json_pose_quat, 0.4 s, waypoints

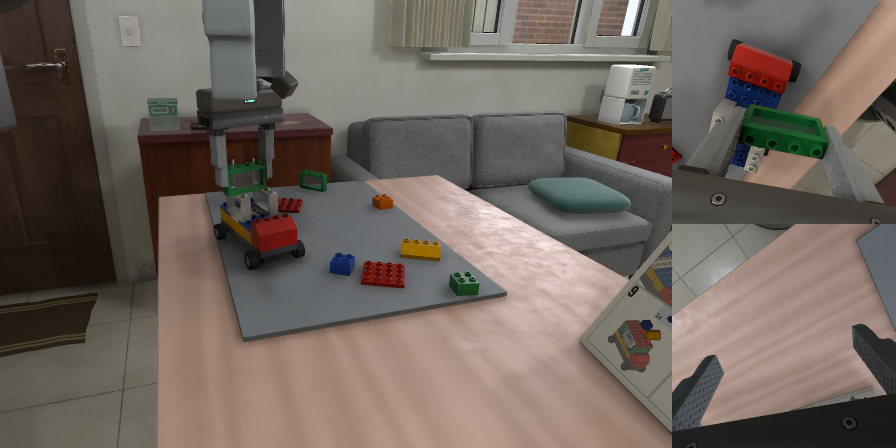R 456 -75 1162, 0 0 -100, 0 100 0, 110. L 368 296 983, 1 0 -100, -75 -66 0, 63. Base. Camera 510 -375 1184, -1 92 -38, 100 2 2
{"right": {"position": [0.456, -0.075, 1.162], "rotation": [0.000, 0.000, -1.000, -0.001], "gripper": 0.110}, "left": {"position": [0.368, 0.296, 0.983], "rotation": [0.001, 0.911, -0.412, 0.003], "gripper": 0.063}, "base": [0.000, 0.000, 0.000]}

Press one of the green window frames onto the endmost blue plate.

{"right": {"position": [0.457, -0.074, 1.162], "rotation": [0.000, 0.000, -1.000, 0.000]}, "left": {"position": [0.340, 0.386, 0.978], "rotation": [-0.001, 0.910, -0.415, 0.000], "gripper": 0.051}}
